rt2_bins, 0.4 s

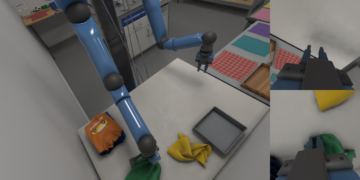R 657 -324 19, 5 -1 -100, 100 0 5, 14. L 499 282 129, 8 0 -100, -94 -34 -8, 30. Base. Camera 790 -385 796, -56 28 -78, 61 78 -16

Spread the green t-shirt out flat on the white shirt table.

0 131 128 127 129 129 128 238 128 128 128 128 128 128 175 128 128 128
